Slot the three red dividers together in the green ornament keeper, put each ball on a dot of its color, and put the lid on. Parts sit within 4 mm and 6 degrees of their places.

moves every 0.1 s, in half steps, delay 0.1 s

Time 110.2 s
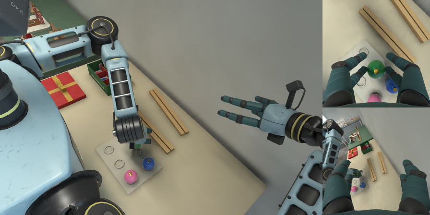C549 R562598341454545577589530535112t519434631i519566631m481566631r481434631e545614250 L489661356501588548600500498042t519529631i519472631m481470631r481530631e461587395

L477458547501462502500r500496499e470462526
L478472545501454502500e477462516
L479482539500452500500m500504500
L479486539500450500500
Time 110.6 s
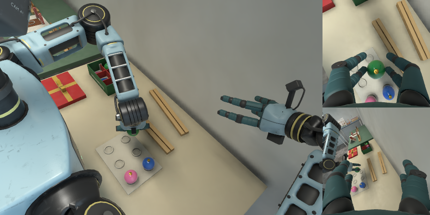C549 R562598341454545577589530535112t519434631i519566631m481566631r481434631e545614250 L485653364490588547598500520042t519529631i519472631m481470631r481530631e455580401

L479490539500452500500r500495499
L478492540501452502500
L479494539501452502500m500505499
L479494539501452502500
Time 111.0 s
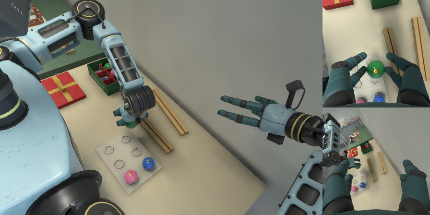C549 R562598341454545577589530535112t519434631i519566631m481566631r481434631e545614250 L482652371477588542588500547042t519529631i519472631m481470631r481529631e451579405

L479496539500452500500
L479498542502452499500m500506499
L479498542502452499500
L478498540500452500500
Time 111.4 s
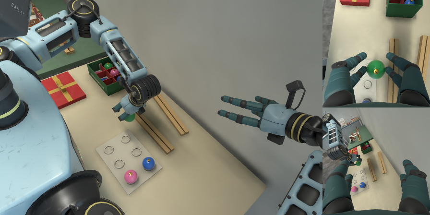C549 R562598341454545577589530535112t519434631i519566631m481566631r481434631e545614250 L479651378466588534571500571042t519529631i519472631m481470631r481529631e445580409

L478500540500452500500
L478500540500452500500
L479500542500452500500r500495500
L479498542500452500500
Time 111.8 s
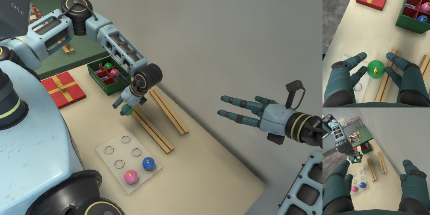C549 R562598341454545577589530535112t519434631i519566631m481566631r481434631e545614250 L476651385458588522548500588042t519529631i519472631m481470631r481529631e439581413

L478500540501454502500m500507499
L478500540501454502500r500494499
L478500540503452501500
L478498540502452499500
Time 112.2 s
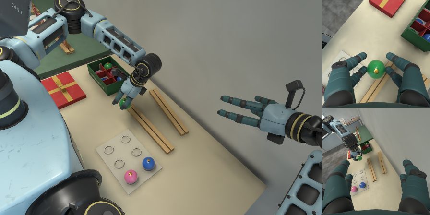C549 R562598341454545577589530535112t519434631i519566631m481566631r481434631e545614250 L472651392453588510521501598042t519529631i519472631m481471631r481530632e432582417

L478498540502452499500
L478498540500452500500
L478500540500452500500e462502510
L478500540500452500500r500493498e460502509
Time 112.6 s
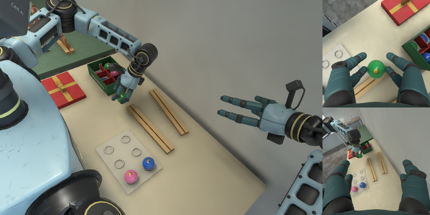C549 R562598341454545577589530535112t519434631i519566631m481566631r481434631e545614250 L469651398452588496492500600042t519529631i519472631m481471631r481530632e424583419

L478500540500454500500e463500507
L476500541500454500500
L476498541500452500500
L476498541502452499500
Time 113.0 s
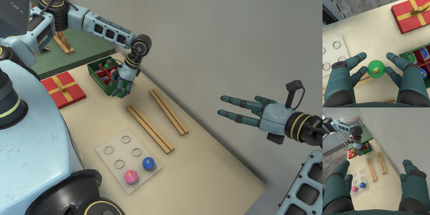C549 R562598341454545577589530535112t519434631i519566631m481566631r481434631e545614250 L465651405455588482464501593042t519529631i519472631m481471631r481529631e417583421

L478500540500452500500r500493499
L478500540500454500500
L477500538500452500500
L477500538503452501500m500507498
